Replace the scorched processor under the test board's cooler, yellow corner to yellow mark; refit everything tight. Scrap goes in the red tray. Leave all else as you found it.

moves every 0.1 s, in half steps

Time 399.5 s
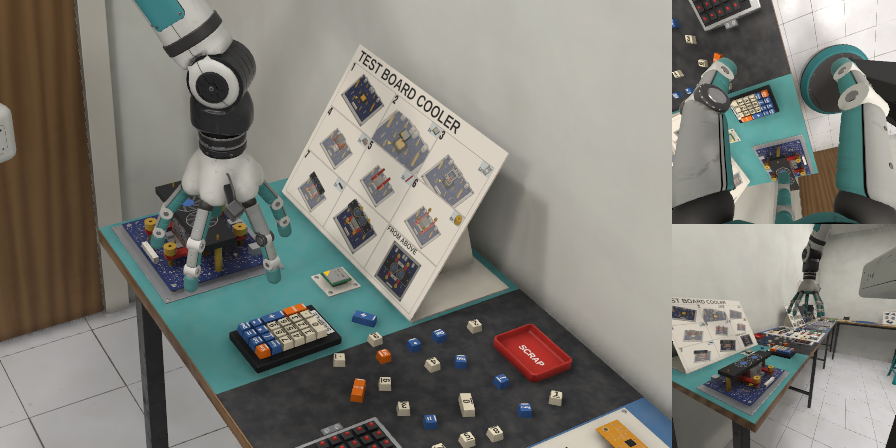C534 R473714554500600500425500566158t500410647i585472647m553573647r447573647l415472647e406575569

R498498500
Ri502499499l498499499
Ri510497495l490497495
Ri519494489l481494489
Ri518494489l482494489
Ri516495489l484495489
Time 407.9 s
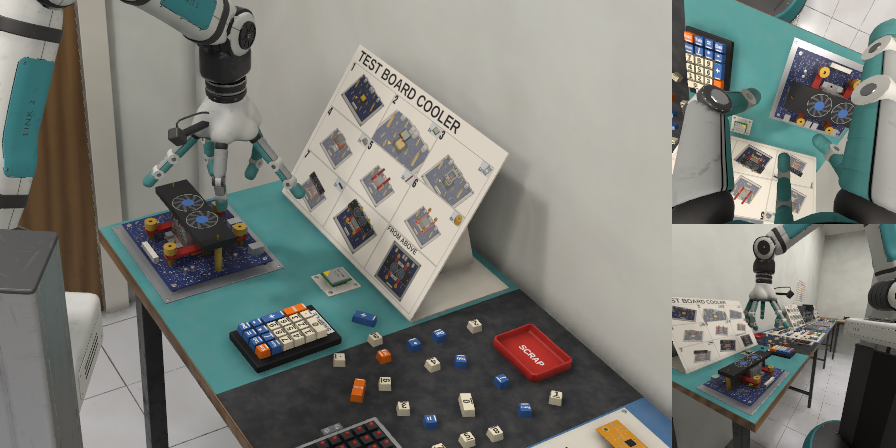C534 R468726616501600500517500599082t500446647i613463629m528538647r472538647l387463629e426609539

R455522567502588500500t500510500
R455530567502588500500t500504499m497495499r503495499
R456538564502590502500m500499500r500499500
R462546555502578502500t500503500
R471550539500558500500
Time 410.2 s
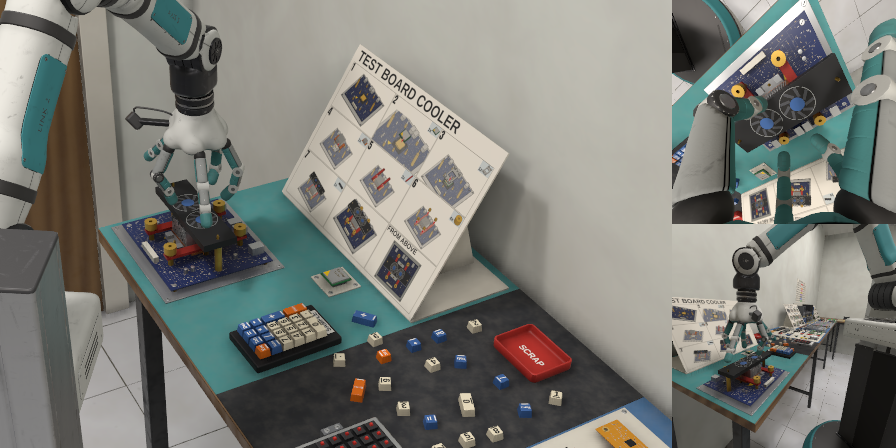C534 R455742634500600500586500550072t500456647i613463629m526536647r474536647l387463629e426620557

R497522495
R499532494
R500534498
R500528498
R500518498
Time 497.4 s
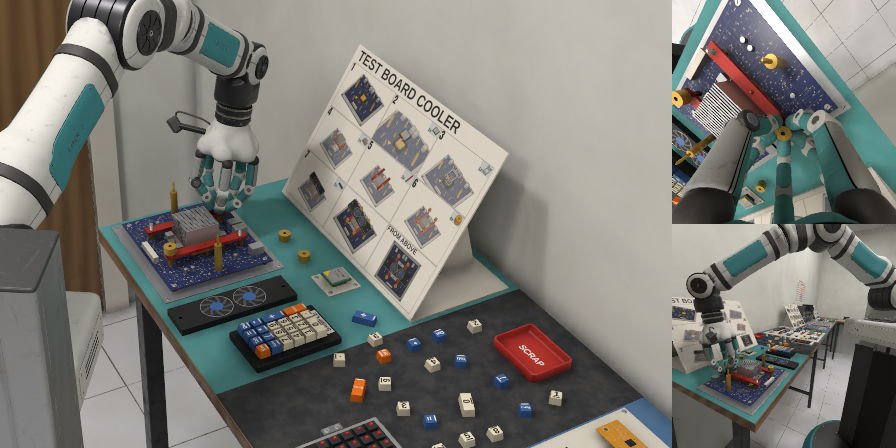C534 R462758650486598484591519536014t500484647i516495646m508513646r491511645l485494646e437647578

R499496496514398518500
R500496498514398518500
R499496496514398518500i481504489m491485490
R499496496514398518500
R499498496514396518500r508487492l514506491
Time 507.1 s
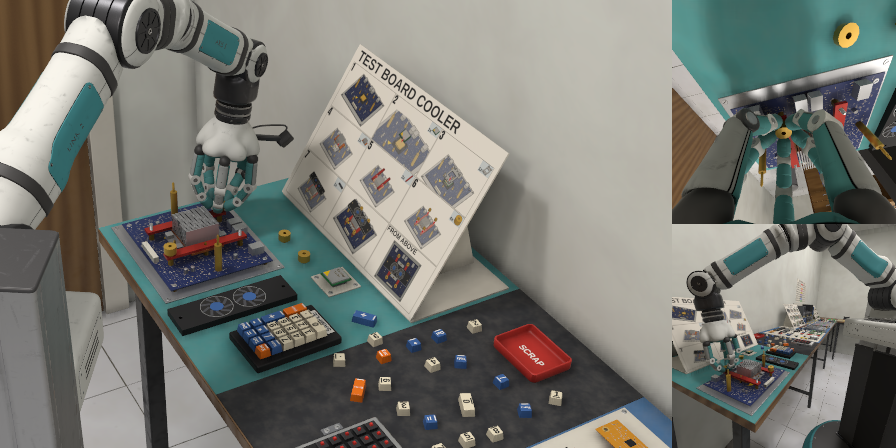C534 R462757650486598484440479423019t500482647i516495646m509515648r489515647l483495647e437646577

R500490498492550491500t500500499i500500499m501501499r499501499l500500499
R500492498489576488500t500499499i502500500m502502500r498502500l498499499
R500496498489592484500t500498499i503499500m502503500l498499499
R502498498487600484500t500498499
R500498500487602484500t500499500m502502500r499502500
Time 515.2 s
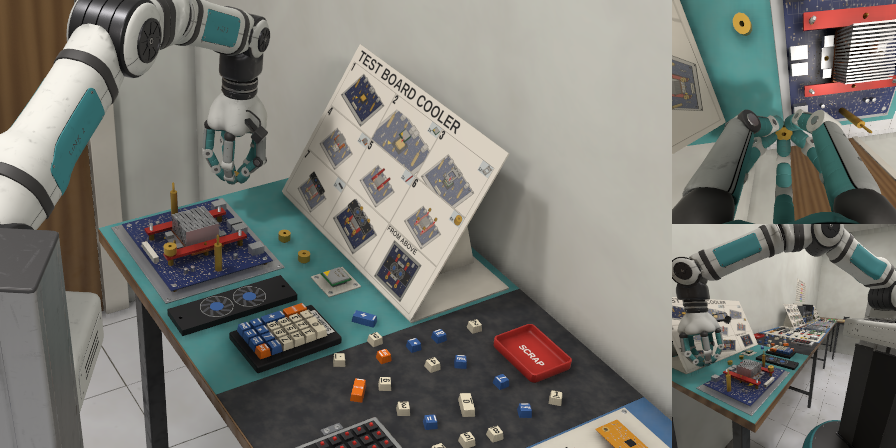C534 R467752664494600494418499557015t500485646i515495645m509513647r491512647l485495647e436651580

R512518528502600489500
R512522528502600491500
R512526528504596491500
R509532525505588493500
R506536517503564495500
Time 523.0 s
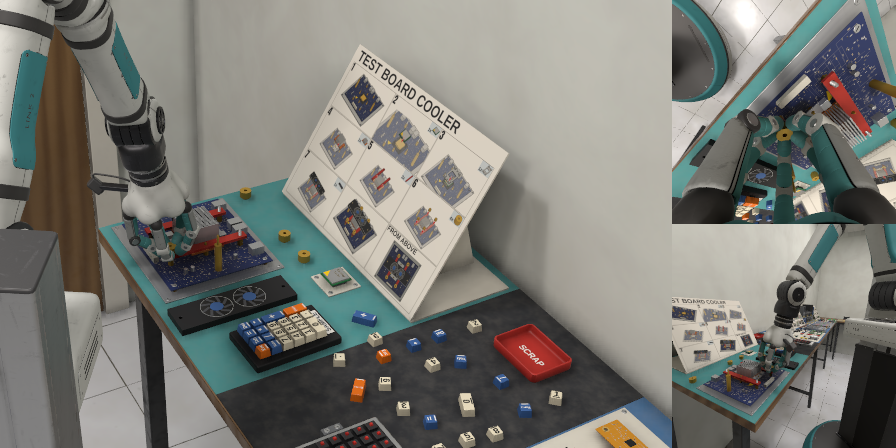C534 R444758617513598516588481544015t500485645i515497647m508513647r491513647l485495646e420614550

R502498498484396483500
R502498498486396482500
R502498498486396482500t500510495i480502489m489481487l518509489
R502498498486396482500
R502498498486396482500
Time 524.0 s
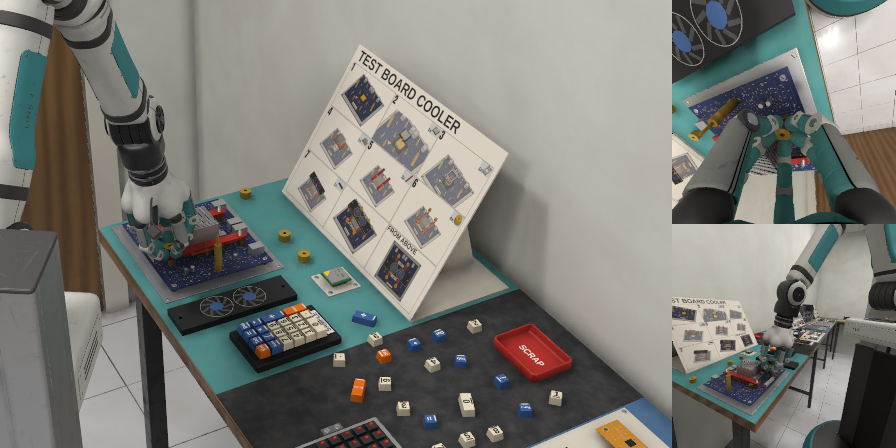C534 R444758617514598515425500566015t500484646i514496647m508512646r491513647l484495648e420614550

R502498500487396484500i482503490m490484489r511483488l519510487
R502498500487396484500
R504498499486396482500
R502498500488396482500t500513493m489486490r509483489l521507486
R502498500489398484500i483507490m488487490r508483489l521506486
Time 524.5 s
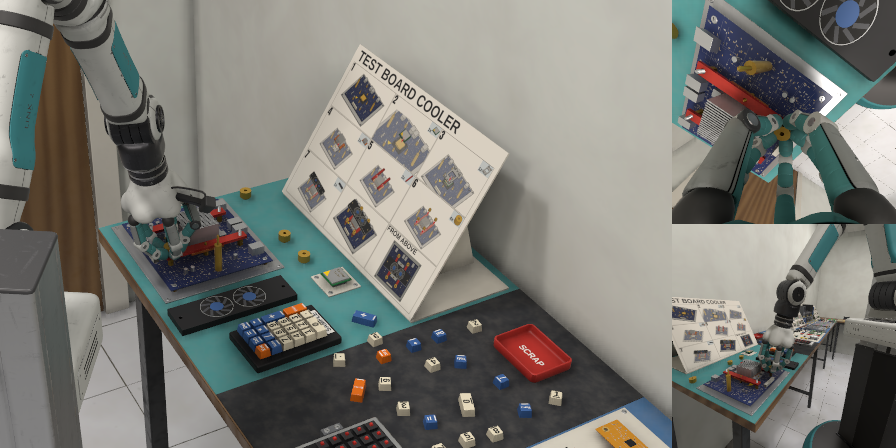C534 R444758616514598515405517475014t500483647i513493647m510509646r493513646l483497647e420614550

R502498500487398484500
R502498500486396482500t500513492m487488490r506483490l520505487
R502498500487398484500
R502498500489416488500
R500498500494436489500t500514492i482508489m488489490r505483491l520506487
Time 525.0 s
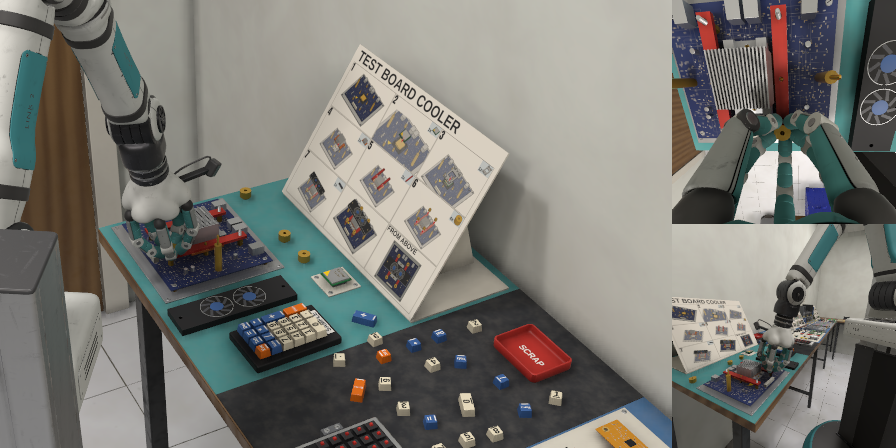C534 R445758616513598515463519409014t500483647i514494648m509510646r493512646l484495647e420614550

R500498500496464493500
hold
hold
Rt500511494i485504491m492490493r505488493l515506491
R500496500t500504498i495501497m497497498r502496498l505502497
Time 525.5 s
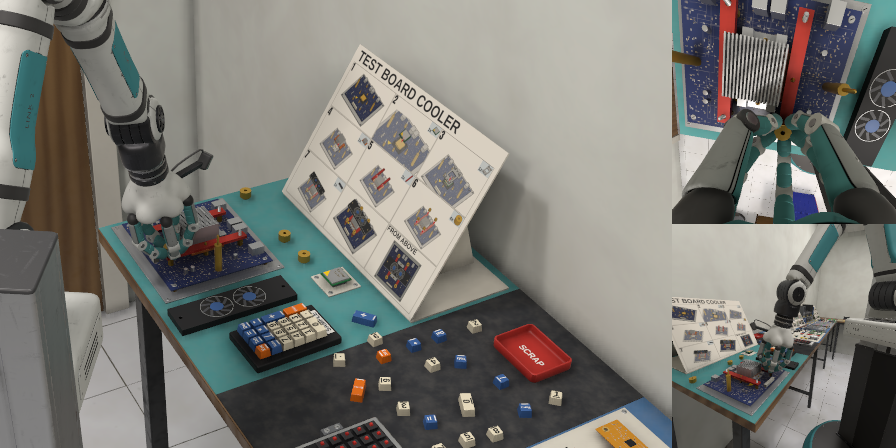C534 R445758616514598515478518404015t500483647i515495648m509511646r492512646l485494647e420614550

R500494500t500499500i501500500m500501500r500501500l499500500
R500492500502504502500
R500490500505524503500t500499500m500500499r499500500
R502490498507548507500t500499500i500499499m500500499l499500500
R500494498511574512500t500497500i502499499m501501499r498501499l497499500
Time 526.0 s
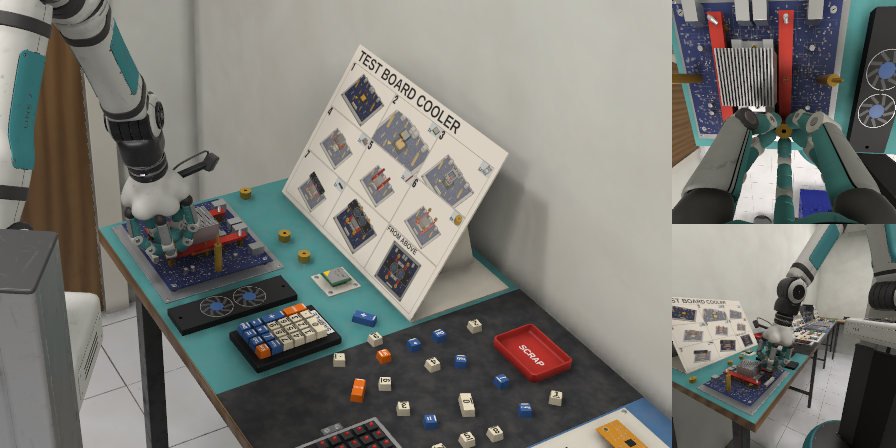C534 R445757617514598515455520413020t500481647i517495648m511514647r490514647l483494647e419613549

R502498498513592516500t500497500i504498499m502502499r498502499l496498500
R502498498515600515500i503499500r498502499l497499500
R500498498515604515500
R500498498513604516500i502499500m501502501r499501501
R502500498513602516500
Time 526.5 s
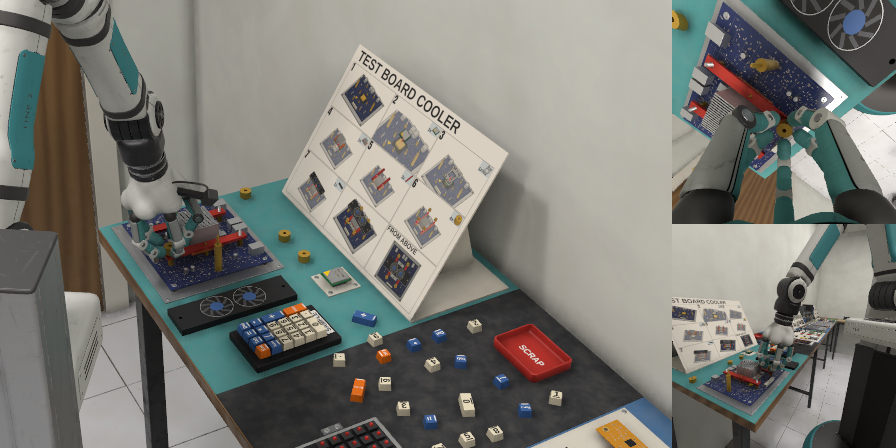C534 R444756617514598515404517478025t500478647i520494647m512516646r488516646l480493647e419613549

R502500498515602515500l500501500
R499498496516604517500t500500499i500500499
R500498498516604517500m500501500
R502498498513602516500
R502498500513602516500
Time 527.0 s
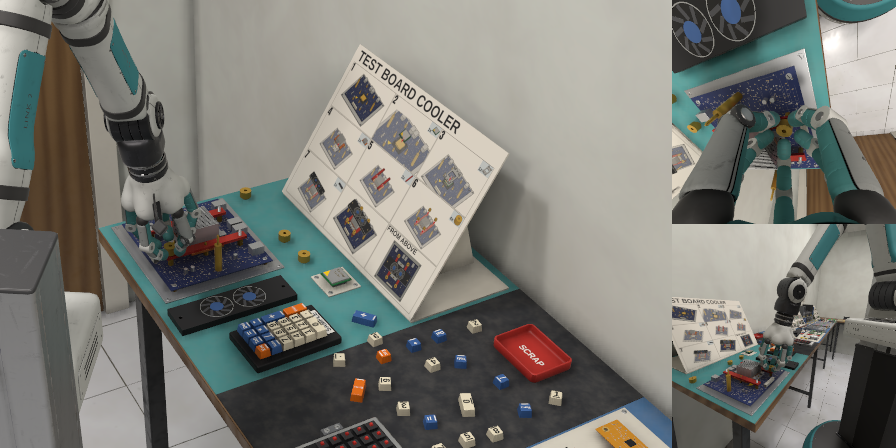C534 R445756617514598515432498573027t500478646i520493646m513517647r488517647l480493647e419613549

R500498500515602515500
R500500498516604517500
R501498496516604517500
R502498498513602516500
R500498498513602516500
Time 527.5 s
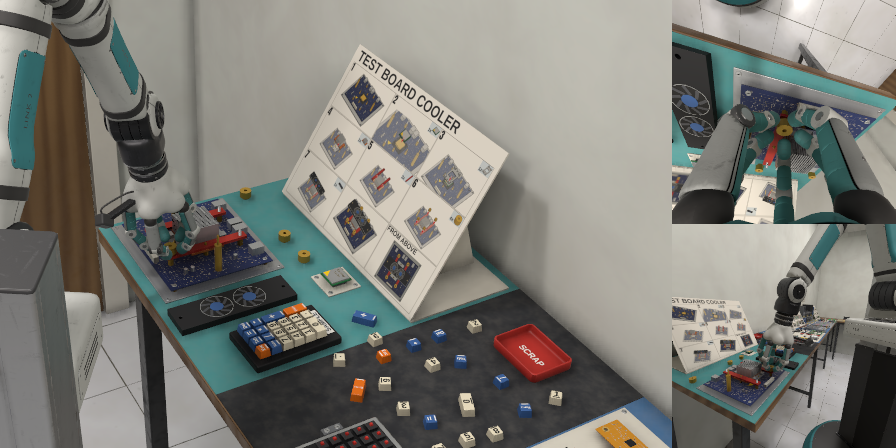C534 R445756617514598515521482596027t500478646i520493646m513517647r488517647l480493647e419613549

R500500498515604515500
R502500498516604517500
R502498498516602517500
R502498498515602515500
R500498498515602515500
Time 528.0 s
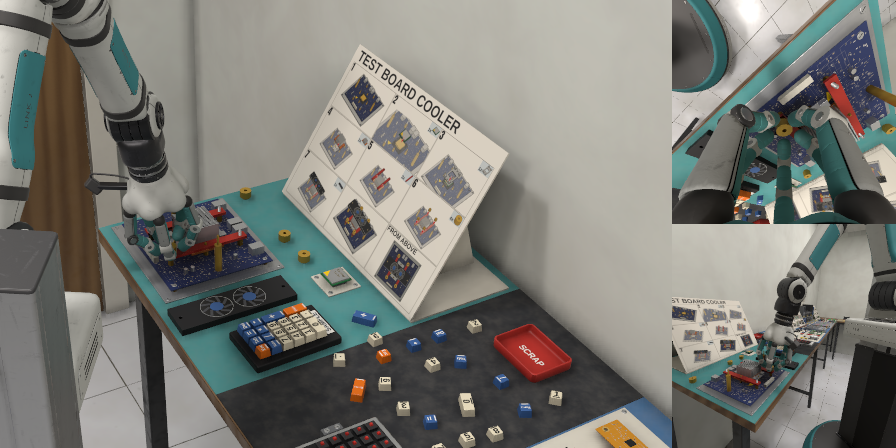C534 R445757617514598515592481535027t500478646i520493646m513517647r488517647l480493647e419613549

R500498500513600516500
R502500498511584514500
R502504498510564510500
R502504498505536505500
R500500498
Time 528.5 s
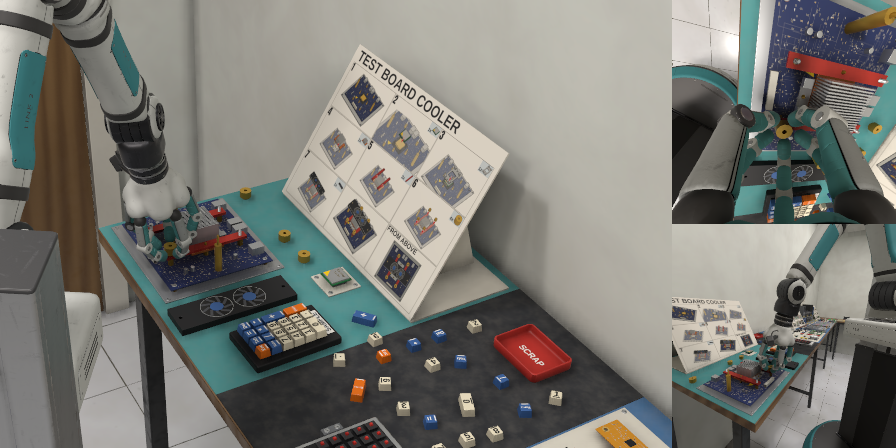C534 R445757617514598515597490478027t500478646i520493646m513517647r488517647l480493647e420613550

hold
hold
R502502498t500501500i499500500m499499500r501499500l502501500
R502506498t500504500i496501500m497496500r503496500l505502500
Rl505502500
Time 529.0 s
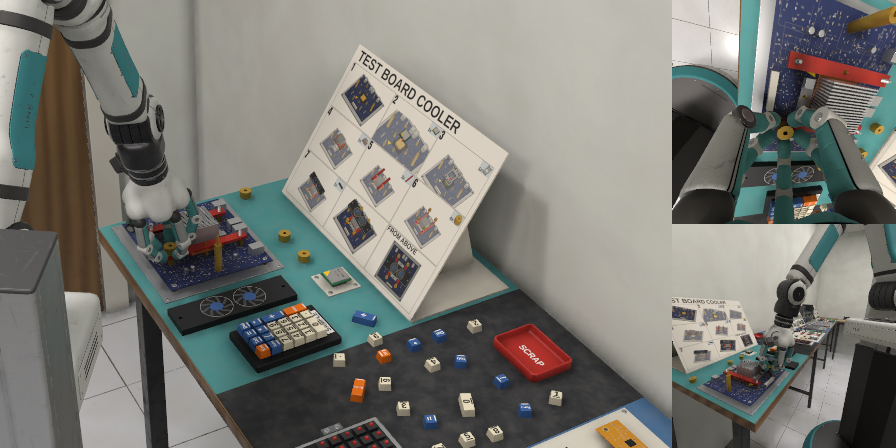C534 R445758616514598515597489478022t500480646i519494646m511516647r489515647l482494647e420614550

R500500500502498500500t500504500i496502500m497496500r503496500l506502499
Rt500504500i496502500m497496500r503496500l506502499
R500498498500494500500t500504500i500501500m500499499r500499499l501500499
R502500498495478497500t500501499i496501498m497496498r503496498l504501498
R502500500493456493500t500506496i489503494m493490493r507490493l511503493
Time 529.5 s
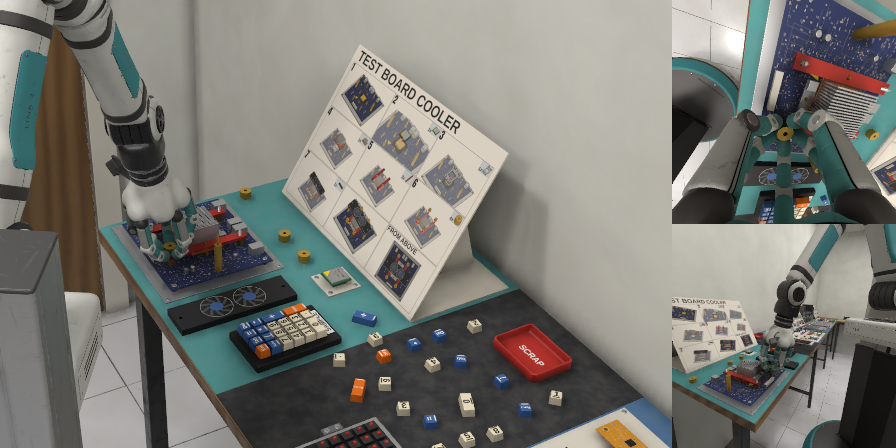C534 R445758617514598515599488490017t500483647i517495647m510514647r490513647l484495647e420614550

R500498498490428490500t500510494i483505490m489485490r511485490l518506490
R500498498489408486500t500512493i482505489m489483488r512484488l519507488
R500498498487398484500t500511494
R500498498486396482500l518508489
R502496498486398482500
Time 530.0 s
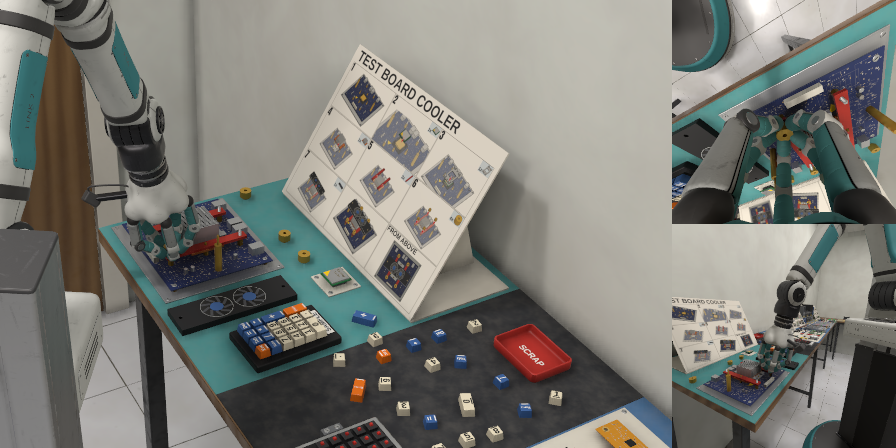C534 R445758617514598516569479569015t500485645i515496645m508514646r490513647l486495647e420614550

R500496498485398485500i484504491m491483489l518509488
R500498498485398485500
R502496498486396482500
R502496498486396482500
R500498498484396483500i485503492m492483489r513484487l518510487
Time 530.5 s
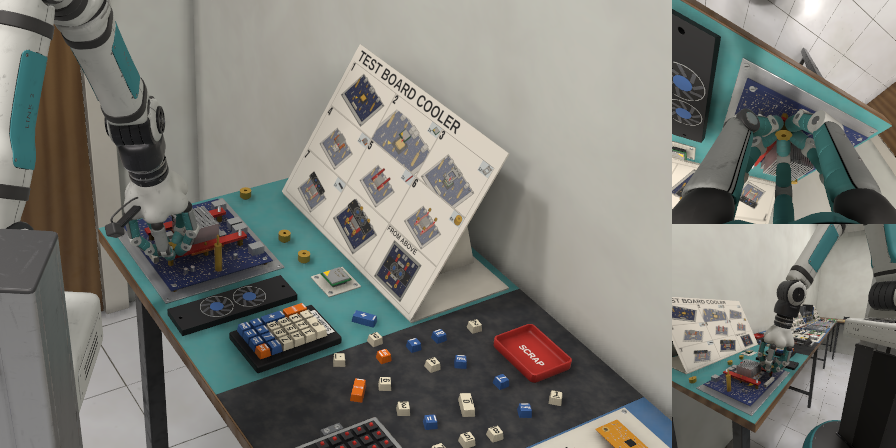C534 R445758617514598516490486598015t500485645i515496645m508513646r490513647l485495647e420614550

R502498498484396483500
R502496498487398484500
R502496498487398484500i485502493m493484491r514484487l519511487
R502498498486396482500
R502498498486396482500
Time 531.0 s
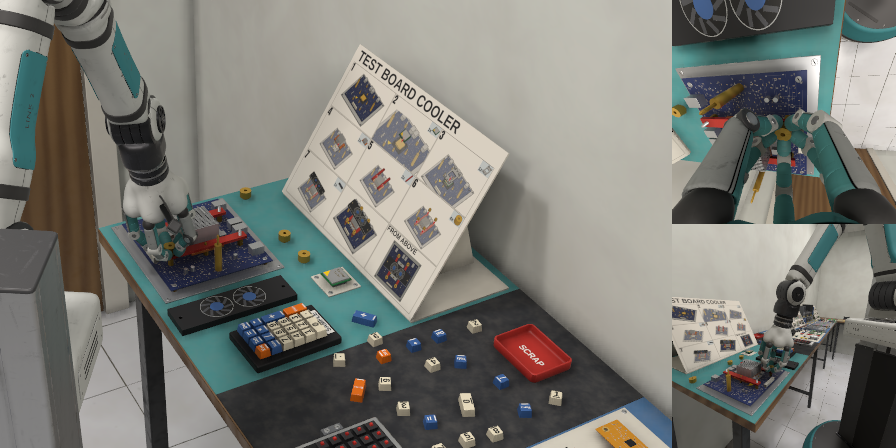C534 R444758617513598515413504549015t500484646i515495645m508512645r491512647l485495647e420614550

R502498498486398482500
R502498498486398482500m492487492r512484488
R502498498486396482500
R502498498487396484500
R502498498487396484500t499513492i485505491r510485489l519508487
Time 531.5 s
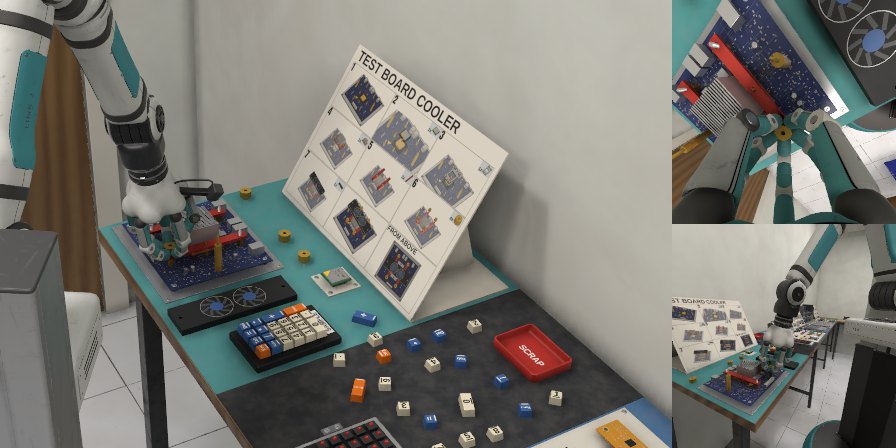C534 R444758617513598515412519457015t500483647i515493646m510511645r492512646l485496647e420614550

R504498497487398484500i485506491m490489492r510486490
R504498497489400484500
R504498497491416486500m488490493l519506488
R504498497494436489500
R502498500496464493500t500514492i484507490m488490492r509486491l518505489
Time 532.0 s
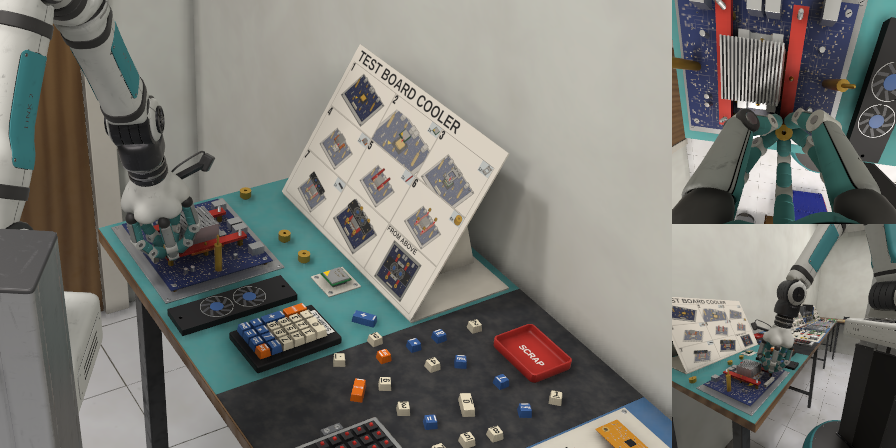C534 R444758617513598515476518405015t500483647i516494647m510511646r492511646l486496646e420614550

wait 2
R504496499t500511494i487504492m491492493r507490493l514505491
Rt500504498i495502498m497497498r503497498l505502498
R504494499t500499500i501500500m501500500r501500500l500499500
R502490498502504502500r500500499l499500500
R502490500505524503500t500499500m501500500r500500499
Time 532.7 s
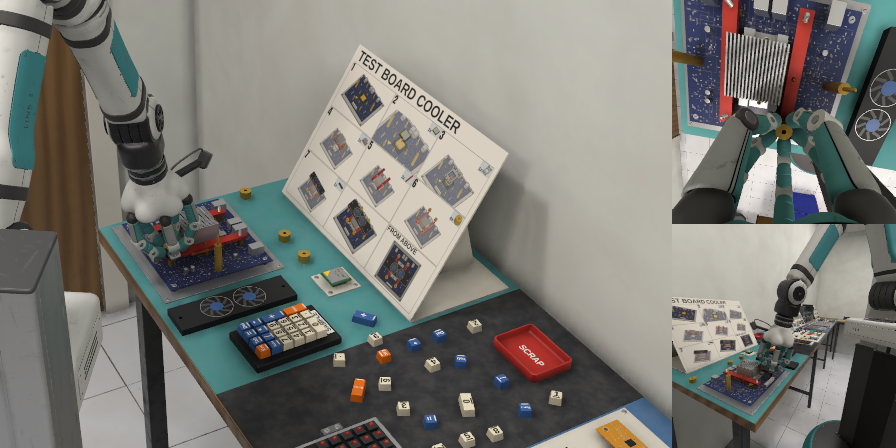C534 R444758617514598515478518404018t500481647i517494647m511513647r491513646l484495647e420613549

R502490500507548507500i501500499m500501499r500500499l500500499
R502494500511574512500t500497500i503499500m501503500r499501500l498499499
R502496498513592516500m501503500r498502500
R502498498513602516500l498498499
R500498498513604516500m501501500r499501499l499499500
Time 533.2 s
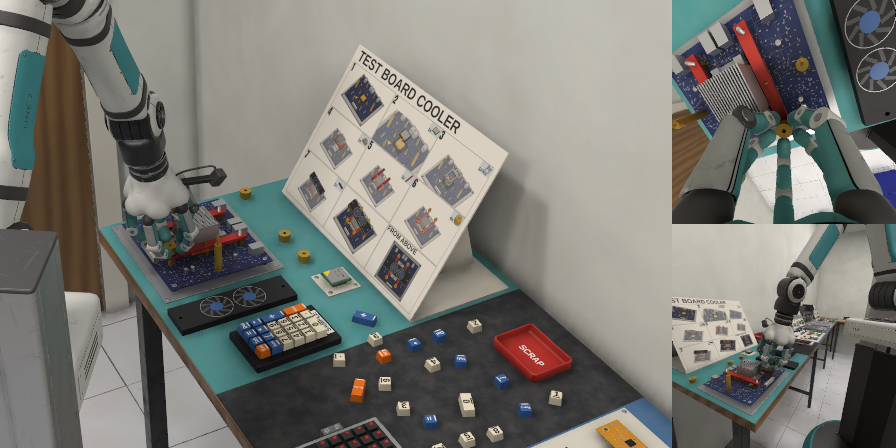C534 R445756617513598516426520435024t500479647i520493647m512515647r489515646l482494646e420613549

R500500498515604515500m501501500r499501500l498499501
R502500498515602515500m500501500r499502501l498500501
R502498498515602515500
R500498498513602516500m500501500l499500500
R500498498514604518500m500501500
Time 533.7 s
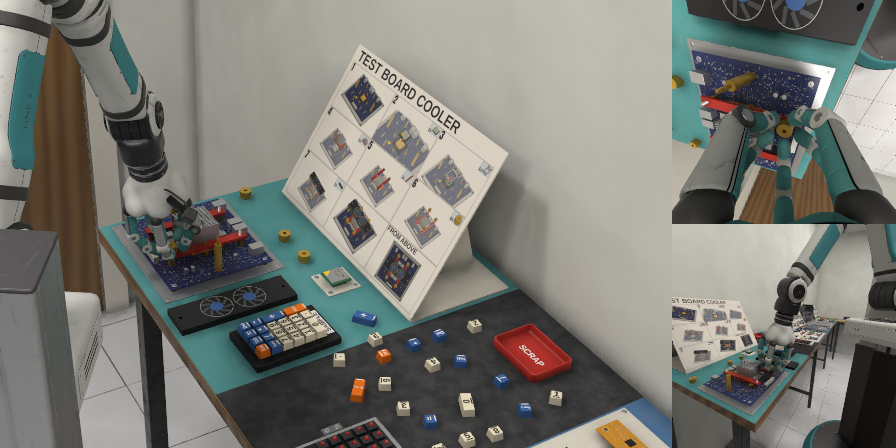C534 R445756617514598515406508534026t500478647i520493647m513517647r488517647l480494647e419613549

R502498498516604517500
R502498498515602515500
R500498498515602515500
R500500500515604515500
R502500498514604518500
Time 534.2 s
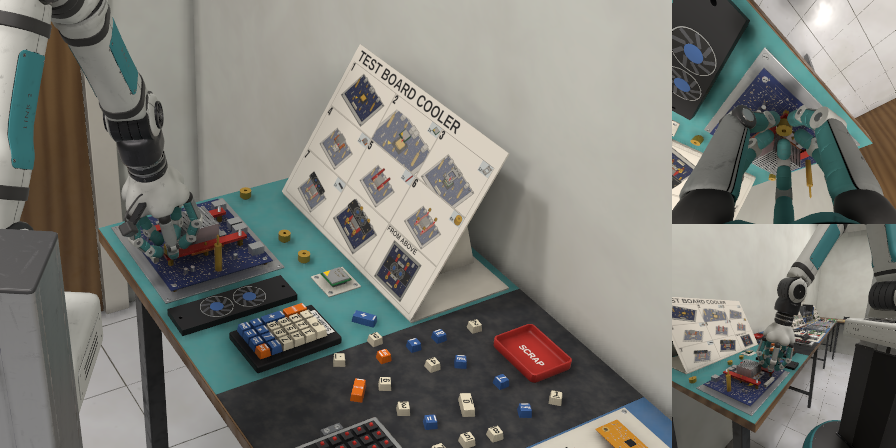C534 R445756617514598516474489596027t500478647i520493647m513517647r488517647l480493647e419613549

R502498498514602518500
R502498498515602515500
R500498498515602515500
R500498498516602517500
R502498498516604517500
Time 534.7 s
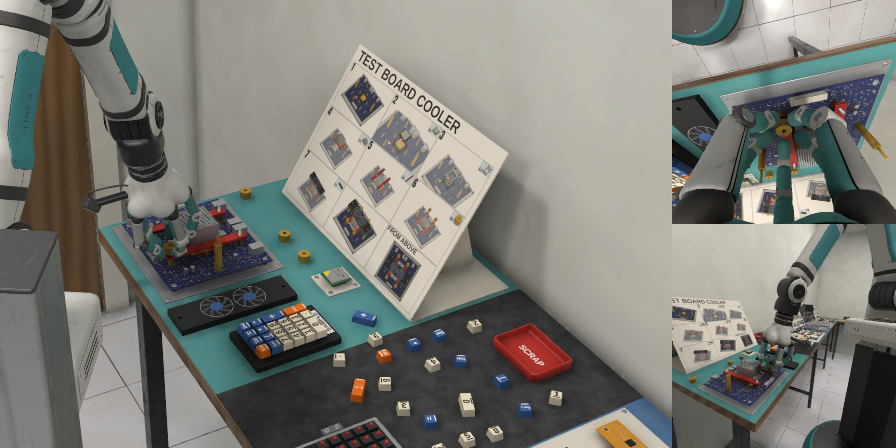C534 R444756617514598516564479574027t500478647i520493647m513517647r488517647l480493647e419613549

R502498498513604516500
R500498498513602516500
R500500498515600515500
R502502498513584514500
R502504498510562510500
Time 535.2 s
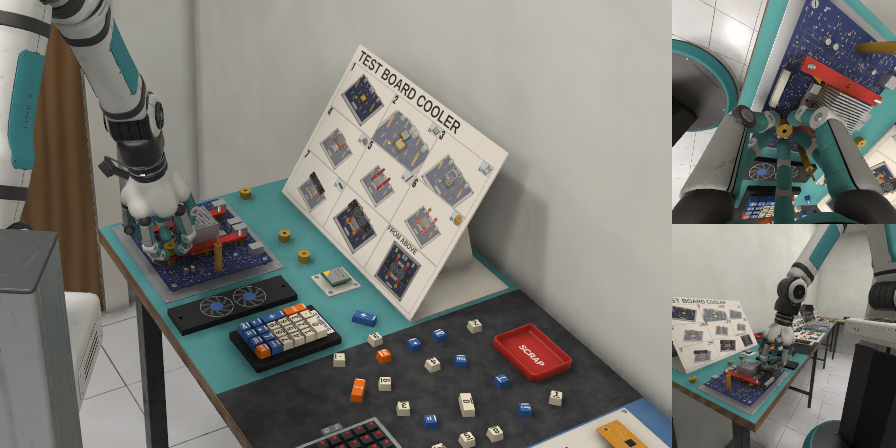C534 R445757617514598515599487494027t500478647i520493647m513517647r488517647l480493647e420613549

R502502500505534505500
R500500498502512502500
R500498498500502500500
hold
hold
